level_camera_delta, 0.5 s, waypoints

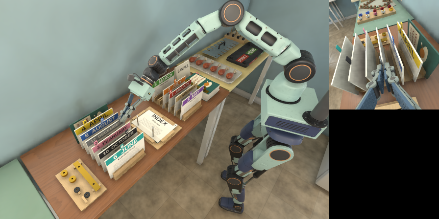R -170 617 587, -53 61 -58, -74 0 67, 3. Base. Camera 744, 2 69 72, 100 -2 0

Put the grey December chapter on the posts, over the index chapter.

R508400513487509499497 B500500500
